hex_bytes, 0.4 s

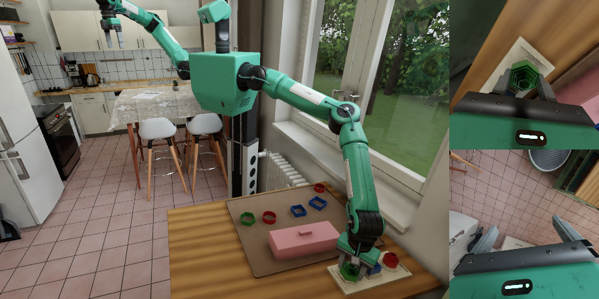R -554 48 1288, 0 100 0, 75 0 -66, 110. L 400 712 504, 1 100 1, -69 0 72, 51. Base. Camera 757, -1 45 89, 100 2 0

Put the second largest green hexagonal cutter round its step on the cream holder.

800800800800800800000803809850800800800962800800800
